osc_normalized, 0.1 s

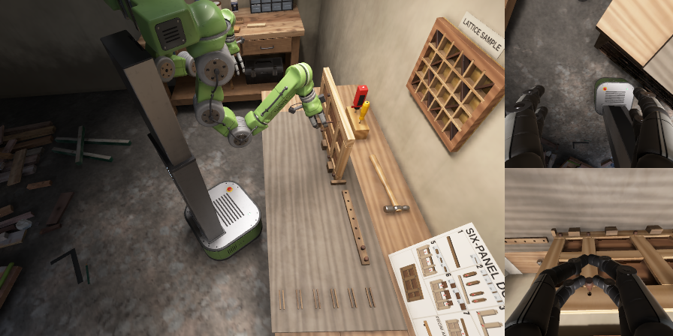R 431 -358 259, 35 -24 -91, 57 82 0, 0, tips 18 -6 146, 18 5 147, -18 12 147, -18 -13 147. L 425 314 230, 0 0 -100, 0 -100 0, 126, tips 18 74 147, 18 -74 147, -18 -74 147, -18 74 147. Base. Camera -219 -873 989, 31 54 -78, 81 -58 -8

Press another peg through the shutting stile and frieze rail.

[0.020, -0.016, 0.002, 0.000, 0.000, 0.000, 1.00, 0.000, 0.000, 0.000, 0.000, 0.000, 0.000, 0.000, 0.000, 0.000, 0.000, 0.000, 0.000, 0.000, 0.000, 0.000, 0.000, 0.000, 0.000, -1.00, 0.000, 0.000, 0.000, 0.000, 0.000, 0.000, 0.000, 0.000, 0.000, 0.000, 0.000, 0.000, 0.000, 0.000, 0.000]
